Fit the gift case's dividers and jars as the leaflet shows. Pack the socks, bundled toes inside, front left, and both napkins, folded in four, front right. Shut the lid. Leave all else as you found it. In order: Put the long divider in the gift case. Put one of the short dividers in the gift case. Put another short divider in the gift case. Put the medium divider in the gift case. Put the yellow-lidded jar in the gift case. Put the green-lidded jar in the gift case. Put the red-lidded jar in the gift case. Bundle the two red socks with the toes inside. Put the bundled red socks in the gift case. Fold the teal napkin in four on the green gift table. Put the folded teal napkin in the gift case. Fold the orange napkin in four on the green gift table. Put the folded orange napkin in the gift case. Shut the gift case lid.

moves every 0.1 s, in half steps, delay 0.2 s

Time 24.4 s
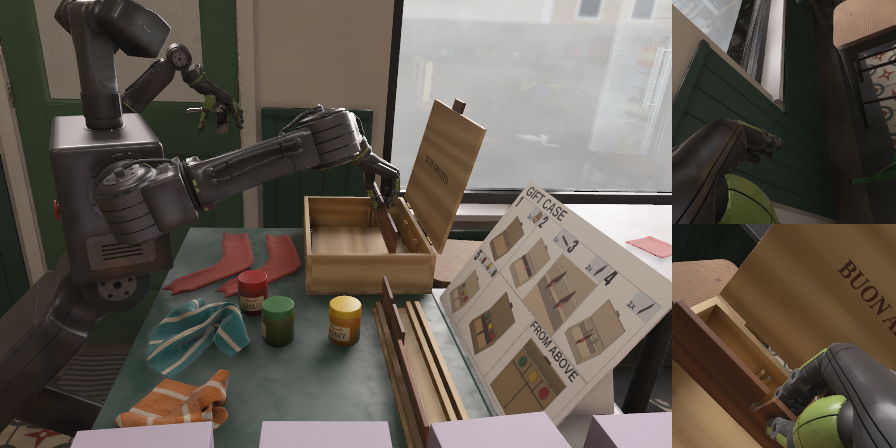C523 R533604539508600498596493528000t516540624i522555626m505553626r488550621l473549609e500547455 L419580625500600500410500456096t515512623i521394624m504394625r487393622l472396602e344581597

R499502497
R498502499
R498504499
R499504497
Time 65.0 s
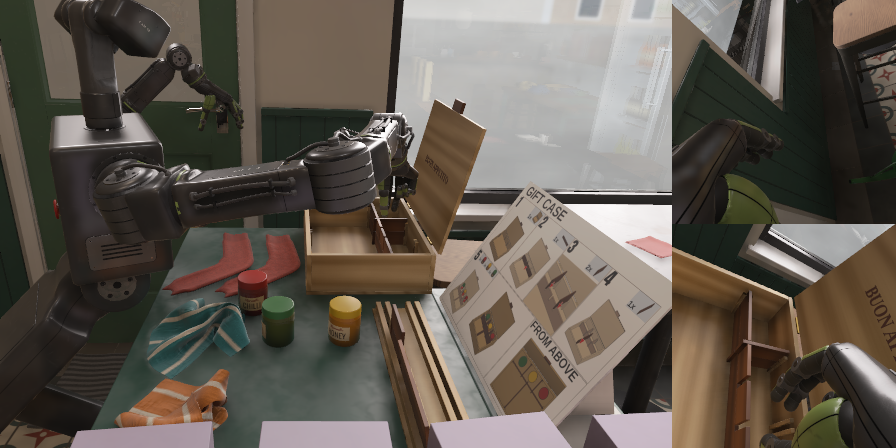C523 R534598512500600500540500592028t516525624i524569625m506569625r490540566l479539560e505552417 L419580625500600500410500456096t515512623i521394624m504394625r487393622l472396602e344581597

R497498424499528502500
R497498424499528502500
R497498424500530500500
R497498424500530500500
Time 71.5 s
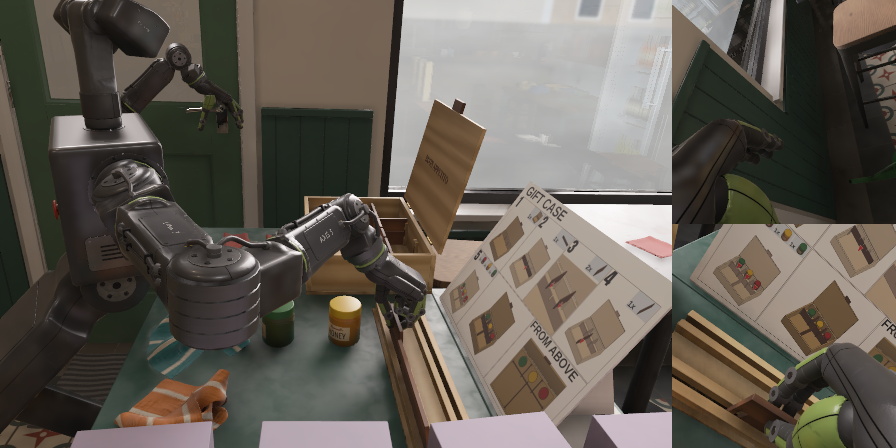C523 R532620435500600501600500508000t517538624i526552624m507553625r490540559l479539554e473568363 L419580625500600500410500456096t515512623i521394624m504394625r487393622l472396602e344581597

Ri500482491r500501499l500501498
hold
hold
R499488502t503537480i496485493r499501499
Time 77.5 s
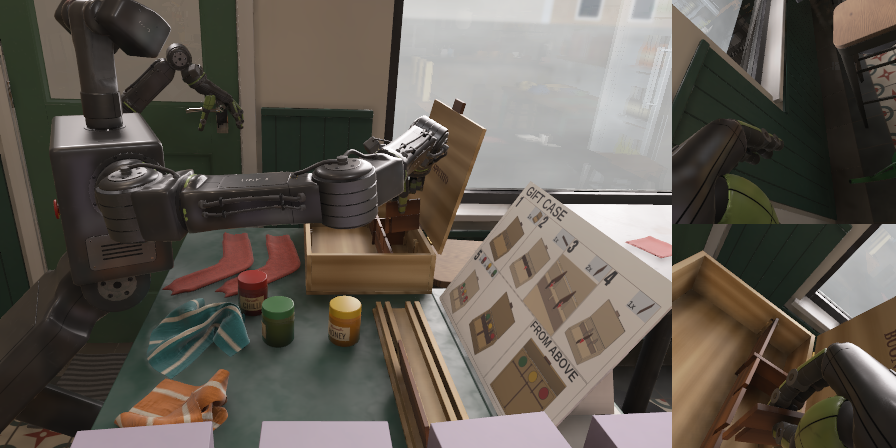C523 R540598516499600509496491600000t510540623i524551624m507556626r490543556l478541551e507560424 L419580625500600500410500456096t515512623i521394624m504394625r487393622l472396602e344581597

R498498496506514502500
R498498496506514499500t510533482m497476485
R498498496506514499500
R498498496506514502500
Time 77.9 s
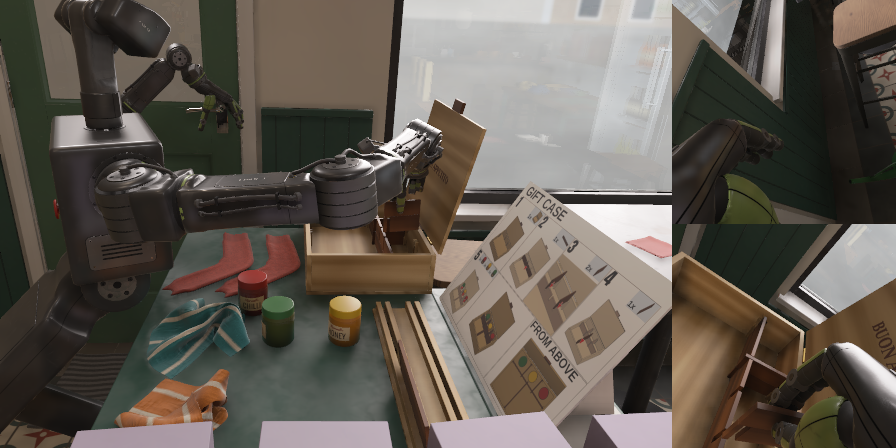C523 R540597516499599512506488599000t510540623i524551624m507556626r490543556l478541551e506559420 L419580625500600500410500456096t515512623i521394624m504394625r487393622l472396602e344581597

R497498498506514502500
R498498496504514501500t510534482i496487493
R496498495504512501500
R495498497504510501500
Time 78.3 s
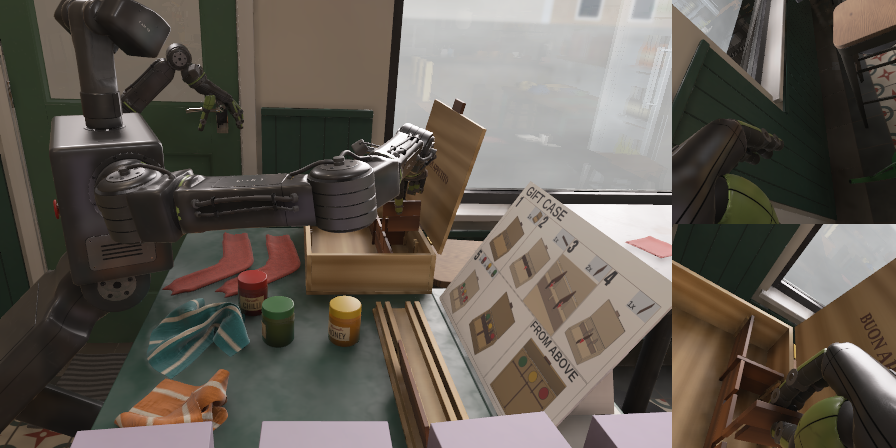C523 R540598516500599517517483597000t511540623i524551624m507555626r490543556l478541551e506558416 L419580625500600500410500456096t515512623i521394624m504394625r487393622l472396602e344581597

R499498497504508501500t510534482i497483492
R499498497
hold
Rt509534481i494486493
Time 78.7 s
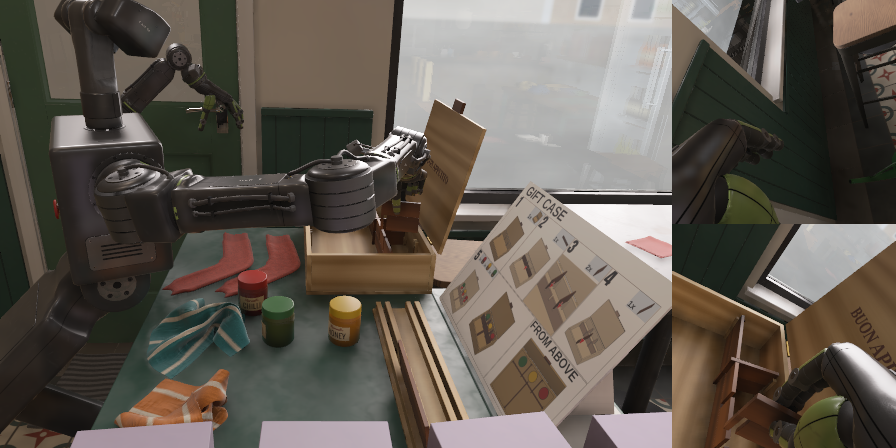C523 R539598516501598520525481595000t513539623i523553625m507554626r490543556l478541551e505557413 L419580625500600500410500456096t515512623i521394624m504394625r487393622l472396602e344581597

hold
hold
Ri495483491
R499500497
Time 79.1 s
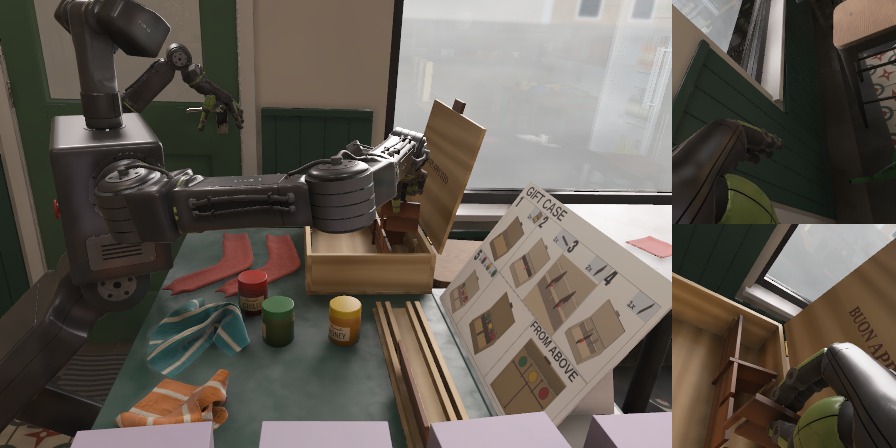C523 R539598516501598520525480595000t514539623i524553625m507554626r490543556l478541551e505557413 L419580625500600500410500456096t515512623i521394624m504394625r487393622l472396602e344581597

R499502497
R499504497
R499506497
R499508497
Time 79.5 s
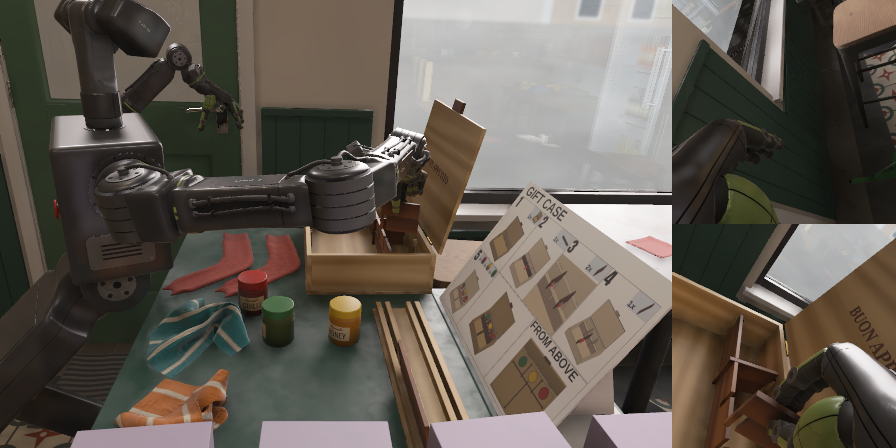C523 R539598516501598520525480595000t514539623i524554625m507554625r490543556l478541551e505557413 L419580625500600500410500456096t515512623i521394624m504394625r487393622l472396602e344581597

R499508497
R499508497
R499506497
hold
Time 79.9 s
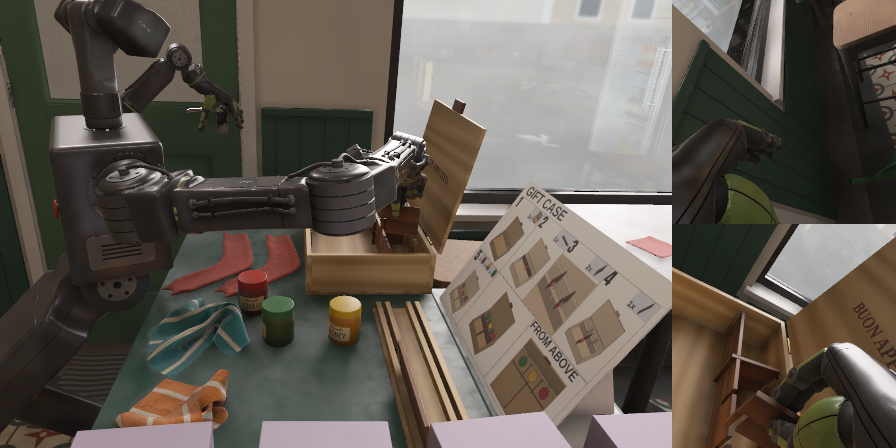C523 R539600516501598520525480595000t514539623i524554625m507554625r490543556l478541551e505558413 L419580625500600500410500456096t515512623i521394624m504394625r487393622l472396602e344581597

R498500499t510534481
hold
hold
hold
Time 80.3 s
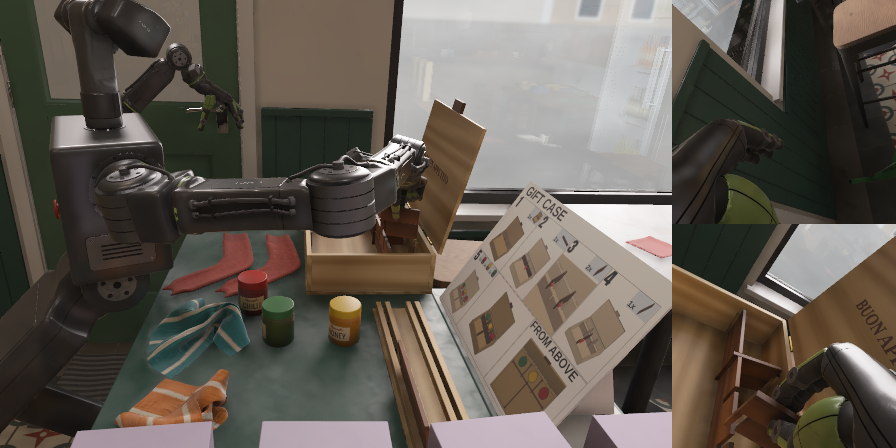C523 R539601516501598520525480595000t514539623i524554625m507554625r490543556l478541551e505559413 L419580625500600500410500456096t515512623i521394624m504394625r487393622l472396602e344581597

R499496497500498500500
R499496497500496500500
R499498497500492500500
R501498498498488499500
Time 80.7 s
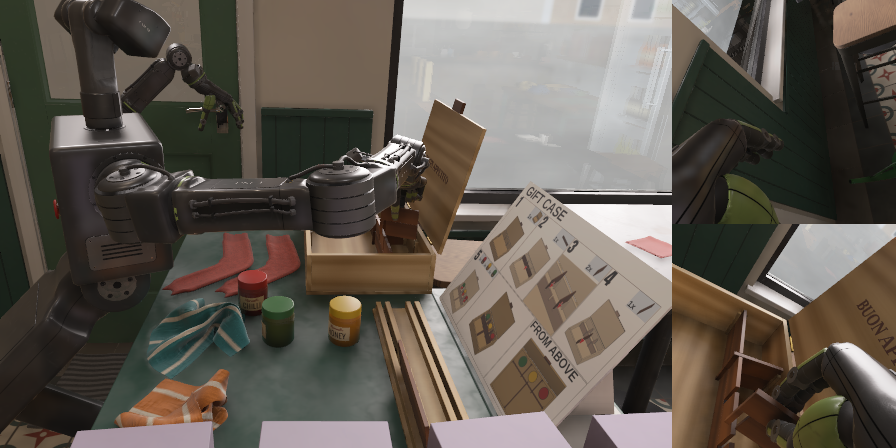C523 R539601516501598520524481595000t515539623i524554625m507553625r490543556l478541551e505559413 L419580625500600500410500456096t515512623i521394624m504394625r487393622l472396602e344581597

R502498497497486501500
R502498497497486501500
R502498497497486501500
R501496498498484499500e504502517
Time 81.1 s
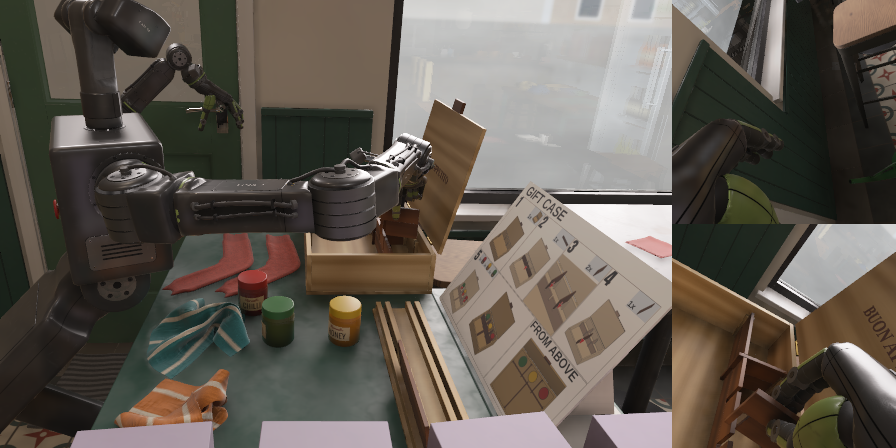C523 R539601517500598519518481597000t515539623i524554625m507553625r490543556l478541551e506561415 L419580625500600500410500456096t515512623i521394624m504394625r487393622l472396602e344581597

R501496498498484499500
R501496498500486500500
R501498498499486502500
R501498498497484501500
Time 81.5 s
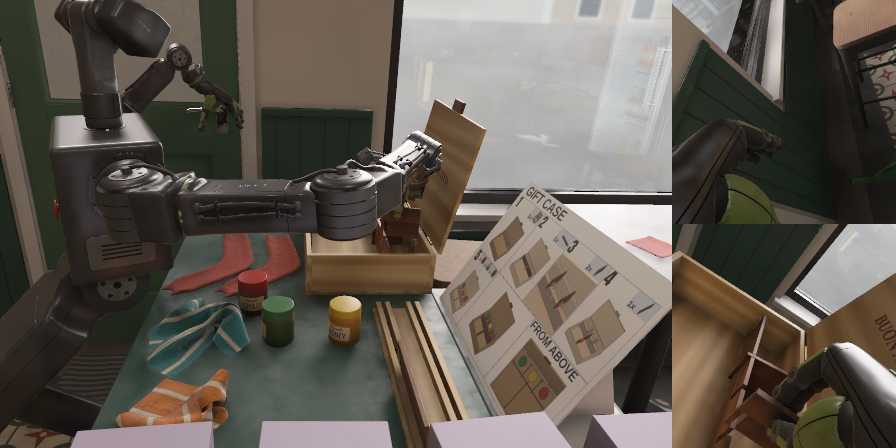C523 R540601516498599517505484599000t515539623i524554625m507553625r490543556l478541551e507562418 L419580625500600500410500456096t515512623i521394624m504394625r487393622l472396602e344581597

R501498498498486499500
R501498498500488500500
R499496497500490500500
R499496497498494499500
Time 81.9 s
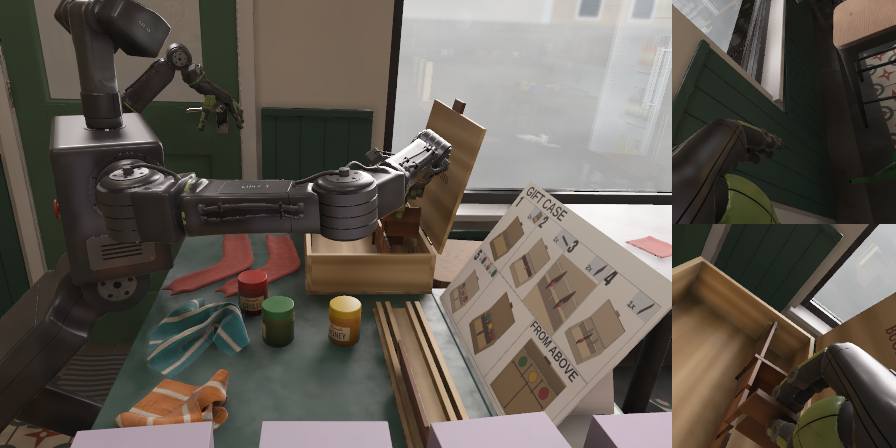C523 R540601516496599515494485599000t515539623i524554625m507553625r490543556l478541551e507564422 L419580625500600500410500456096t515512623i521394624m504394625r487393622l472396602e344581597

hold
hold
hold
R499498497500498500500
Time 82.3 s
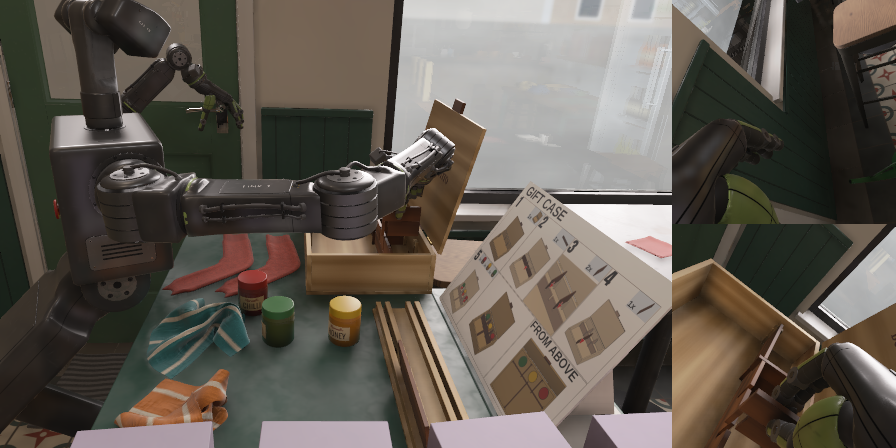C523 R540601516495599514489486598000t515539623i524554625m507553625r490543556l478541551e507564424 L419580625500600500410500456096t515512623i521394624m504394625r487393622l472396602e344581597

R499500497
R499500497500498500500
R499500497500496500500
R499500497
R499502497500496500500
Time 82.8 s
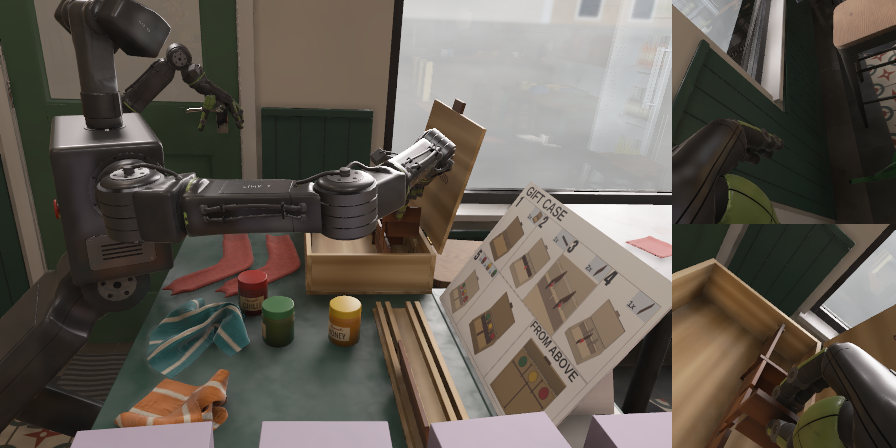C523 R540601516495599514488486598000t515539623i524554625m507553625r490543556l478541551e507564424 L419580625500600500410500456096t515512623i521394624m504394625r487393622l472396602e344581597

R499502497
R498504499
R498506499
R499508497
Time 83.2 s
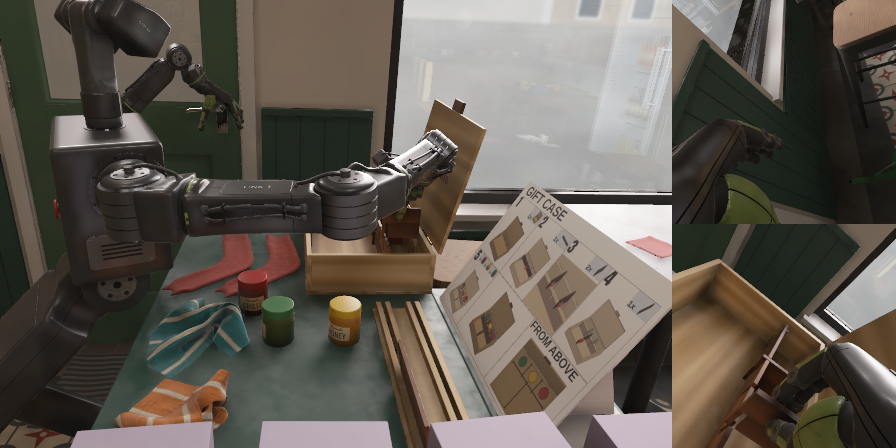C523 R540602516495599513485486598000t515539623i524554625m507553625r490543556l478541551e507565425 L419580625500600500410500456096t515512623i521394624m504394625r487393622l472396602e344581597

R499508497
R499508497
R499508497t509534482m498478485
R499508497
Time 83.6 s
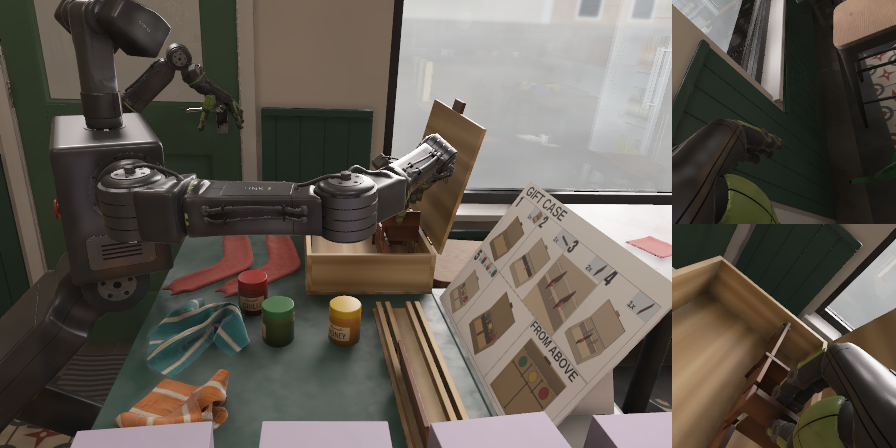C523 R540604517495599513485486598000t515539623i524554625m507553625r490543556l478541551e508566425 L419580625500600500410500456096t515512623i521394624m504394625r487393622l472396602e344581597

R499508497
R499508497m499480486
R499508497
R499508497e500500500
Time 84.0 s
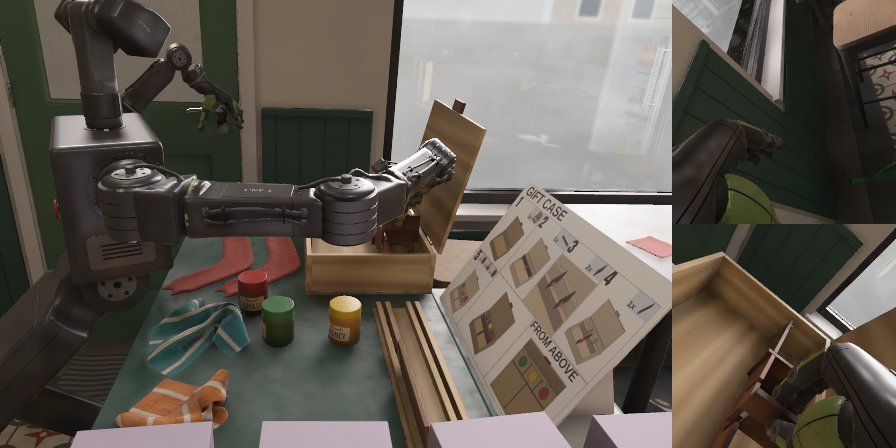C523 R540606517495599513485486598000t516539624i524554625m506552625r490543556l478541551e508567425 L419580625500600500410500456096t515512623i521394624m504394625r487393622l472396602e344581597

R501508496e500496500
R501510496t507534482m499481488
R499510497
R499498497 L499498497
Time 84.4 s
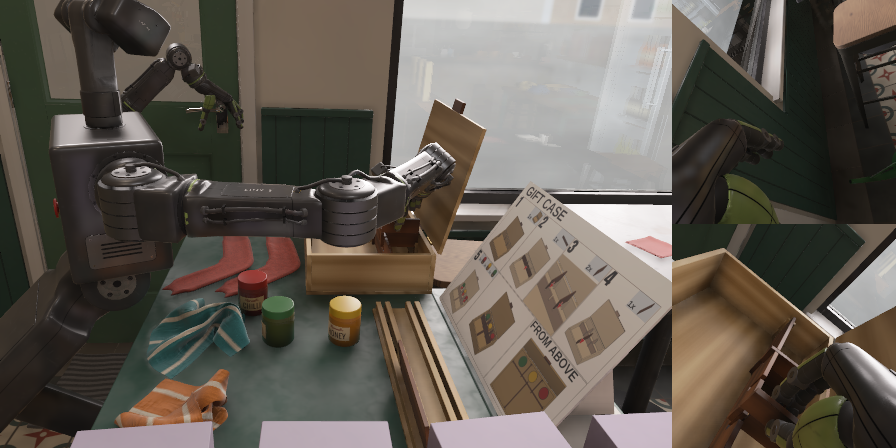C523 R540608517495599514485486598000t516539624i524554625m505552624r490543556l478541551e508567425 L419580625500600500410500456096t515512623i521394624m504394625r487393622l472396602e343581597

hold
hold
hold
hold
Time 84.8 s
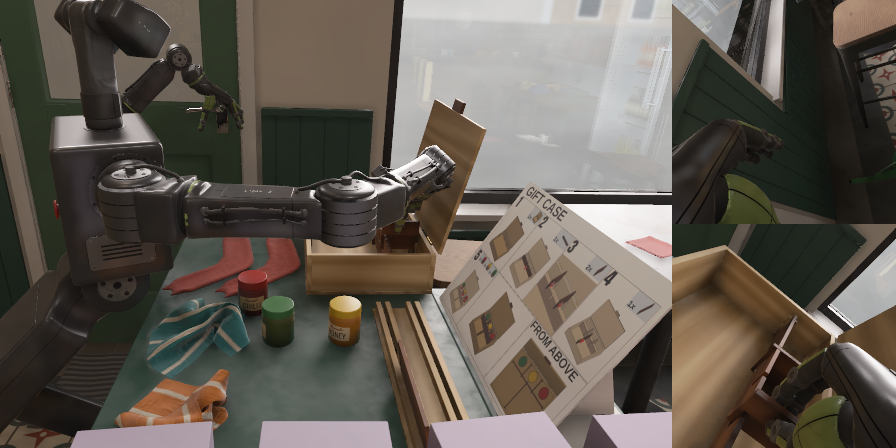C523 R540609517495599513485486598000t516539624i524554625m506552625r490543556l478541551e508568425 L419581625500600500410500456096t515512623i521394624m504394625r487393622l472396602e344581597

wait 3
R499496497500498500500
R499496497497498501500
R498498499497498501500
R498498499497498501500
R498498499497498501500
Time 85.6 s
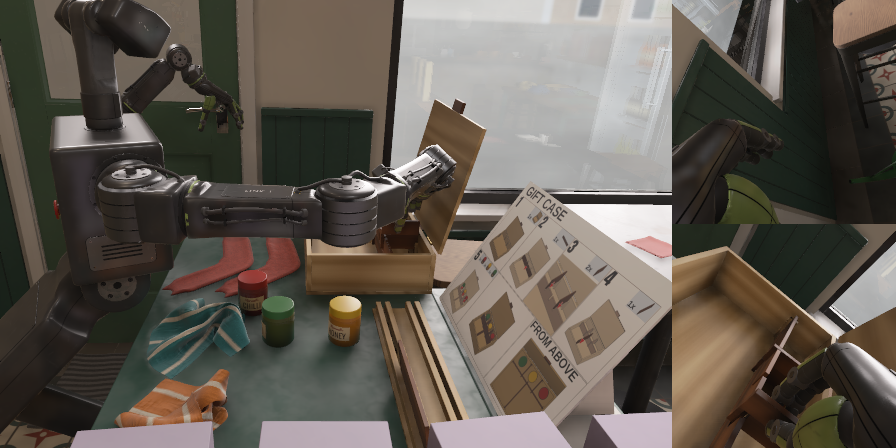C523 R540609516494599512484487598000t516539624i524554625m506552625r490543556l478541551e508568425 L419581625500600500410500456096t515512623i521394624m504394625r487393622l472396602e344581597

R499498497498498499500
R499500497498496499500
R499498497497496501500
R500498500497498501500
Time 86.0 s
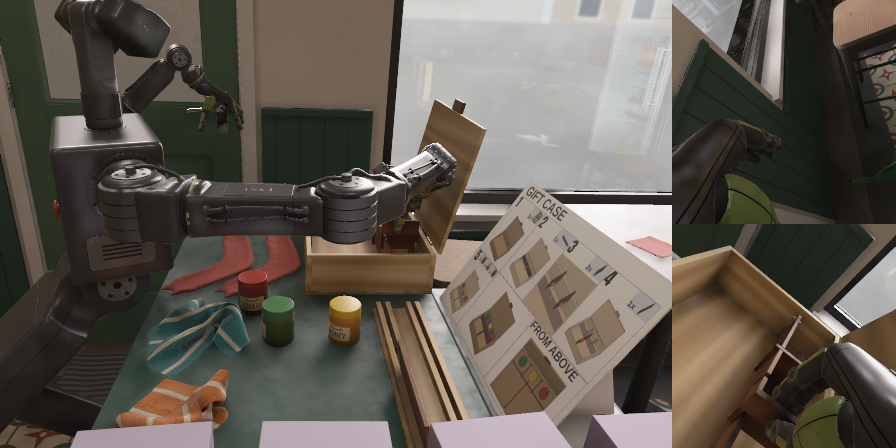C523 R540609517494599511482488598000t516539624i524554625m506552625r490543556l478541551e508567427 L419581625500600500410500456096t515512623i521394624m504394625r487393622l472396602e344581597

R500500500497498501500
R498502499
R498506499498500499500
R499508497
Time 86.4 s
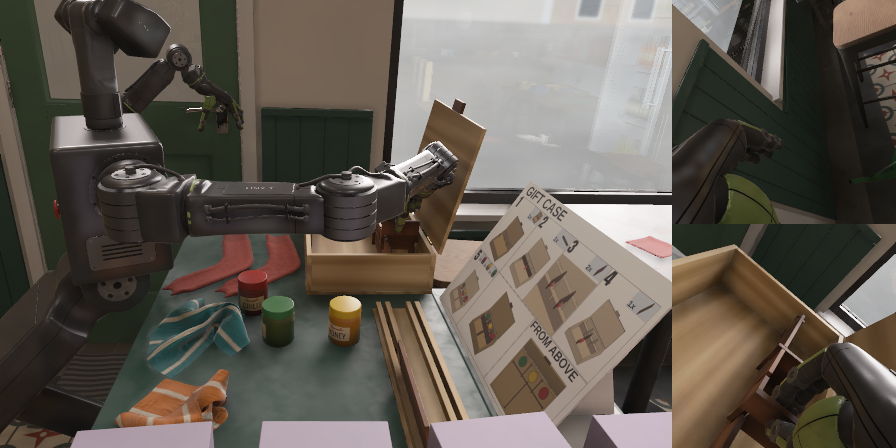C523 R540609517493599508480491598000t516539624i524554625m506552625r490543556l478541551e508567429 L419581625500600500410500456096t515512623i521394624m504394625r487393622l472396602e344581597

R498508496
R498510496
R499512497
R501508498t506534482
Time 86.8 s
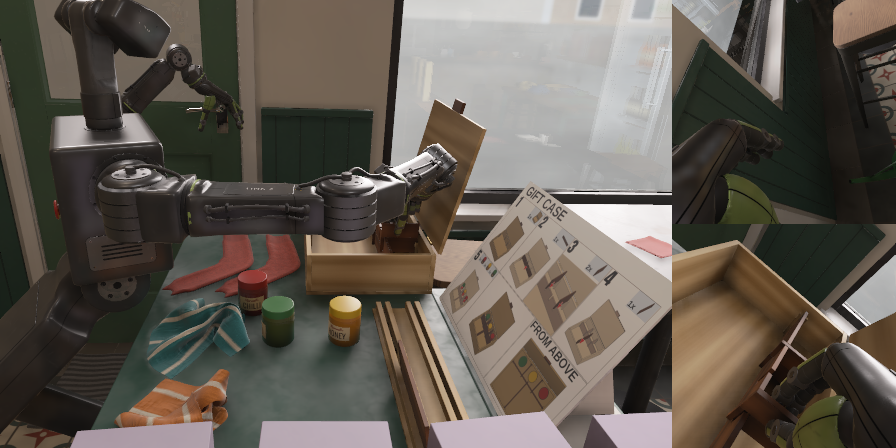C523 R540611517494600507480491598000t516539624i524554625m506552625r490543556l478541551e508568429 L419581625500600500410500456096t515512623i521394624m504394625r487393622l472396602e344581597

R499508497
R498508496
R499508497
R499508497
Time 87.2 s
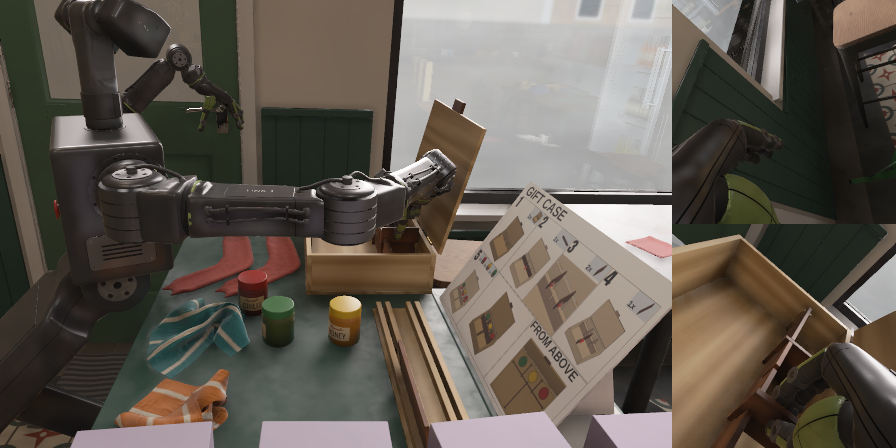C523 R540614517494600507480492598000t516539624i524554625m506552625r490543556l478541551e508569429 L419581625500600500410500456096t515512623i521394624m504394625r487393622l472396602e344581597

R498510499
R499510497
R499508497
R499508497
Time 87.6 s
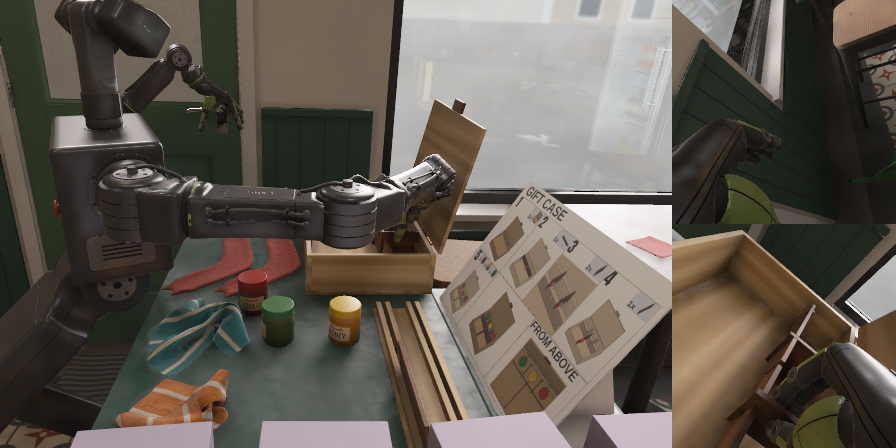C523 R540616517494600507480492598000t516539624i524554625m506552625r490543556l478541551e508570429 L419581625500600500410500456096t515512623i521394624m504394625r487393622l472396602e344581597

R499508497
R499508497
R498508499
R498506499
